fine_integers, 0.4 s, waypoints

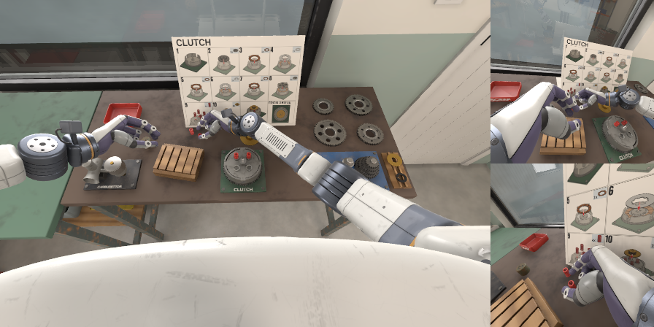R 599 147 39, -21 79 -58, 97 26 0, 14, tips 15 26 124, 15 67 126, 6 43 74, -10 40 66, -21 39 59. L 458 234 201, 7 -76 -64, -100 -8 0, 12, tips 15 -34 124, 23 -61 126, 6 -60 125, -10 -40 66, -22 -39 60. Base. Head -1 62. Camera 115 -2 692, 47 -1 -88, -2 -100 0
59869,14730,3914,-13925,-18115,-7259,1435,1485,2600,12441,1518,6729,12579,633,4341,7393,-999,4012,6600,-2125,3924,5933,45804,23429,20113,17842,-16416,8338,1182,1475,-3353,12431,2332,-6057,12554,575,-6014,12547,-996,-3991,6589,-2164,-3879,5984,0,0,0,-245,10778

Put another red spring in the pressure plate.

59766,14796,2328,-13955,-18117,-7262,652,1549,3194,12332,1587,6032,12459,629,4348,7380,-1007,4015,6579,-2105,3967,5893,45797,23414,20135,17843,-16413,8339,1179,1473,-3373,12429,2331,-6063,12553,573,-6030,12555,-1002,-3994,6588,-2142,-3874,5989,0,1,0,-240,10776
